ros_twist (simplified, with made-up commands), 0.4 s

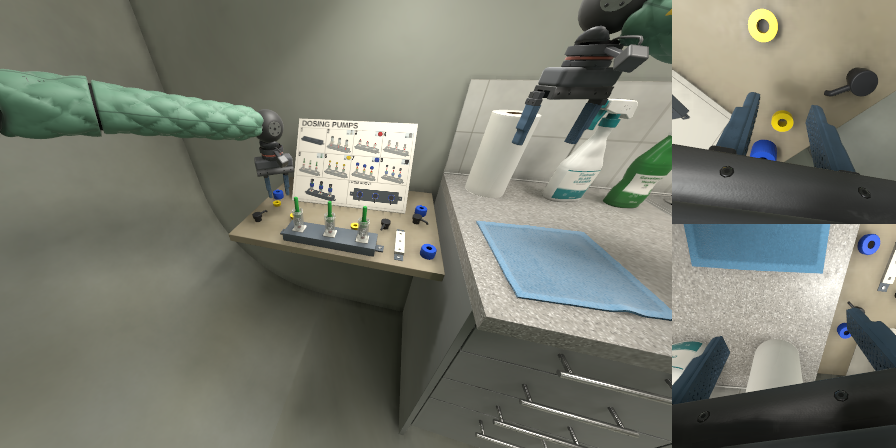R 599 -487 302, 0 0 -100, 0 100 0, 110. L 837 130 77, 0 0 -100, -27 96 0, 45. Camera 148 -10 428, 81 -6 -58, -8 -100 0

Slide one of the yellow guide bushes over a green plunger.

right_twist: {linear: {x: 0.000, y: 0.000, z: 0.000}, angular: {x: 0.00, y: 0.00, z: 0.00}}
right_gripper: {position: 0.110}
left_twist: {linear: {x: 0.092, y: 0.048, z: -0.072}, angular: {x: 0.00, y: 0.00, z: 0.00}}
left_gripper: {position: 0.045}
